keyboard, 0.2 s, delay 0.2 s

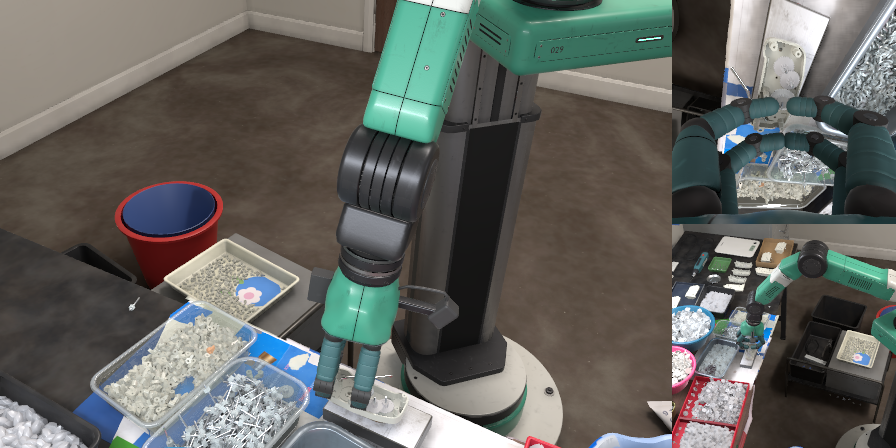R 11 543 458, -14 98 -11, -19 -13 -97, 6, tips 18 -11 132, 18 10 131, -18 6 130, -18 -6 130. Camera 1311, 0 59 81, 100 0 0

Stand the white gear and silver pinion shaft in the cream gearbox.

> a1 s1 i2 x6
